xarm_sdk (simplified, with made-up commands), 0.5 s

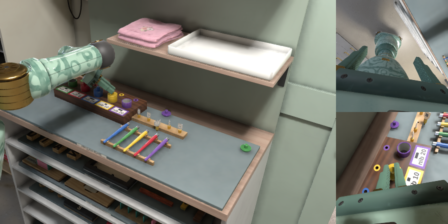R 506 -477 963, -12 -74 -66, -99 15 1, 12. L 349 -1 1213, 0 0 -100, 0 -100 0, 110. Base. Camera -735 -529 1609, 84 -13 -52, -12 -99 5
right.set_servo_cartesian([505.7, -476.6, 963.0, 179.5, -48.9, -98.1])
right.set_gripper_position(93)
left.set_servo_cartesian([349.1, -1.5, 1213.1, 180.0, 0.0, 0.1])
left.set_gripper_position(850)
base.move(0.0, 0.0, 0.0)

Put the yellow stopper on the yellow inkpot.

right.set_servo_cartesian([506.1, -476.0, 958.1, 179.5, -48.5, -98.0])
right.set_gripper_position(0)
left.set_servo_cartesian([348.9, -1.5, 1213.1, 180.0, 0.0, 0.1])
base.move(0.0, -0.2, 0.0)
